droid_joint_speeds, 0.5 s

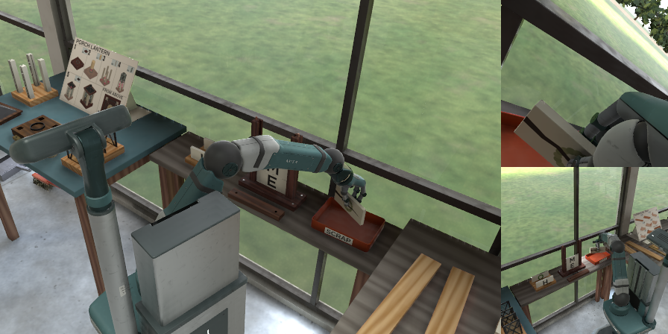R joints 106 28 85 31 0, -102 -628 113, 0 0 -100, -27 -96 1, 8, tips 14 37 125, 21 60 126, 4 60 125. Torso joints 413. Base. Camera -759 423 1118, 59 -54 -59, -66 -75 3

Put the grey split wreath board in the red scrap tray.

[-0.01, 0.08, 0.18, -0.25, 0.08, 1.00, 0.000, 0.000, 0.000, 0.000, 0.000, 0.000, 0.000, 0.000, 0.000, 0.000, 0.000, 0.000, 0.000]
